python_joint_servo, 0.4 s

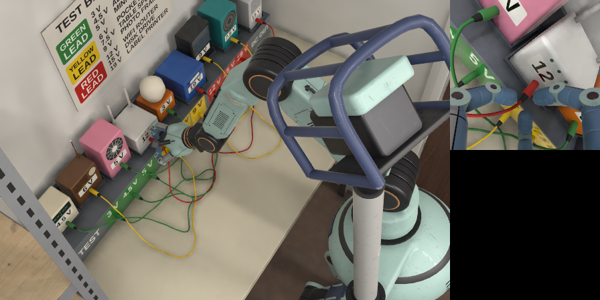R joints -10 35 117 7 -29 66, 597 100 115, 76 9 -65, 33 -91 25, 22, tips 0 -19 133, 16 10 133, -17 10 132. Torso joints 287. Base. Camera -158 716 1541, 34 -41 -84, -83 -55 -7
arm.servo_j([-0.176, 0.606, 2.050, 0.114, -0.508, 1.155])
arm.gripper.move(0.022)
arm.move_thumb(0.000, -0.019, 0.133)
arm.move_index(0.016, 0.010, 0.133)
arm.move_middle(-0.017, 0.010, 0.132)
torso.move(0.287)
base.move(0.000, 0.000, 0.000)

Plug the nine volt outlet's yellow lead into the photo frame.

arm.servo_j([-0.192, 0.484, 2.167, 0.144, -0.493, 1.137])
arm.gripper.move(0.044)
arm.move_thumb(0.000, -0.031, 0.134)
arm.move_index(0.026, 0.015, 0.133)
arm.move_middle(-0.026, 0.015, 0.132)
